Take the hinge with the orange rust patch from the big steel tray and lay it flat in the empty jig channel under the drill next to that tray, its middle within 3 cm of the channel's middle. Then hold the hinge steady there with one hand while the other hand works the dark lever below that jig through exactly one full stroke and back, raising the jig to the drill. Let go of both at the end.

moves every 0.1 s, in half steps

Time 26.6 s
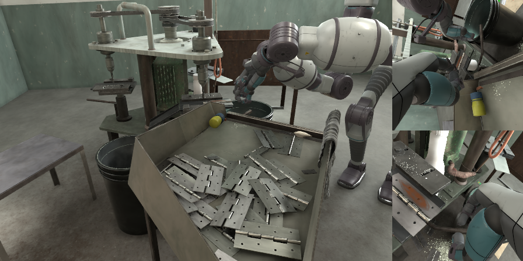C528 R546622541491598482460513590007t524539634i527578635m508554593e659612567 L529588478439579500495496400000t544404617i540364649m507450580e666540434

R512518541484470499500 L490526569e475470511
R512520541484470499500e530504572 L490524567e476474516
R514520542484470497500e523500595 L491522563e479490522
R514518540484468499500e516494611 L491520555e482504529
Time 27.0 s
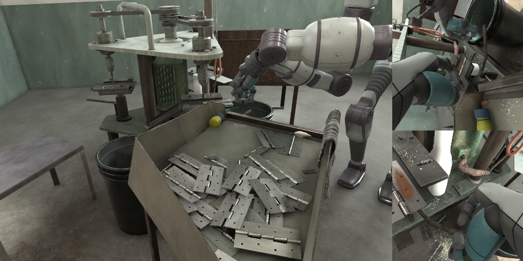C528 R549626549498595469441524577007t524539634i527578635m508555593e665613583 L526593493439579500494495400000t544405617i540364649m507450580e661535437

R511518537486470499500e514488613 L493520552500502500500e484510529
R510514531488476500500e507482604 L495516546e487508526
R507510524488482498500e502482588 L494512542e487506524
R506508520490486498500e500484567 L495512536e490506520
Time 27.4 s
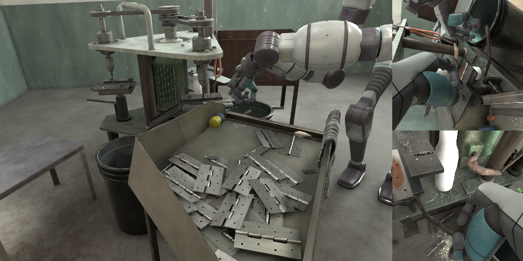C528 R551629555506592461428531562007t524539634i527578635m508555593e667610606 L525597503439579500494495400000t544405617i540364649m507450580e658537443

R502506513494492499500e502488541 L495510524
R501504504e501494516
hold
hold
